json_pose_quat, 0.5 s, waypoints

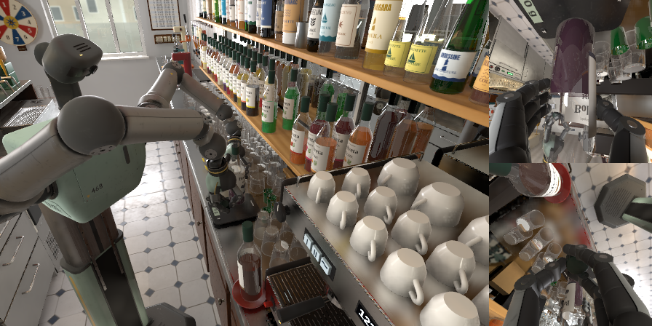R 418 178 269, 7 17 -98, -90 -42 -13, 27, tips 0 -13 143, 23 -2 144, 0 32 147, -23 1 145. L 318 426 204, 41 -70 -59, 87 50 1, 62, tips 0 42 145, 23 -38 147, 0 -38 147, -23 -38 146. Camera 776 -425 850, -38 77 -52, 90 44 0
{"right": {"position": [0.418, 0.178, 0.269], "rotation": [0.090, -0.842, 0.531, 0.017], "gripper": 0.027, "thumb": [0.000, -0.013, 0.143], "index": [0.023, -0.002, 0.144], "middle": [0.000, 0.032, 0.147], "ring": [-0.023, 0.001, 0.145]}, "left": {"position": [0.318, 0.426, 0.204], "rotation": [0.394, 0.451, 0.770, -0.222], "gripper": 0.062, "thumb": [0.000, 0.042, 0.145], "index": [0.023, -0.038, 0.147], "middle": [0.000, -0.038, 0.147], "ring": [-0.023, -0.038, 0.146]}}

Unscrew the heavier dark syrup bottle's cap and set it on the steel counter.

{"right": {"position": [0.436, 0.186, 0.159], "rotation": [0.046, -0.483, 0.874, 0.023], "gripper": 0.012, "thumb": [0.000, 0.012, 0.129], "index": [0.023, 0.000, 0.146], "middle": [0.000, -0.003, 0.133], "ring": [-0.023, -0.002, 0.144]}, "left": {"position": [0.312, 0.429, 0.162], "rotation": [0.393, 0.450, 0.771, -0.221], "gripper": 0.047, "thumb": [0.000, 0.007, 0.136], "index": [0.023, -0.017, 0.142], "middle": [0.000, -0.017, 0.142], "ring": [-0.023, -0.016, 0.142]}}
